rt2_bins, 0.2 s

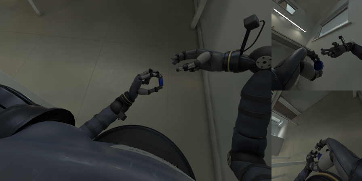R 443 0 524, -47 82 -35, 84 28 -47, 57, tips 15 11 125, 23 83 125, 6 83 125, -10 40 67, -22 39 60. L 418 44 418, 51 -86 4, -54 -35 -77, 33, tips 15 -21 124, 24 -69 125, 6 -70 125, -10 -44 56, -22 -42 51. Base. Head 22 62. Camera 110 24 890, 44 18 -88, 38 -93 0

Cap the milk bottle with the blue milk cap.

0 128 128 128 128 128 128 102 128 128 128 128 128 128 128 128 128 128 128 128 128 128 128 117 148 150 114 106 139 205 128 128 128 128 128 128 128 128 128 128 128 128 128 128 128 128 128 128 128 128
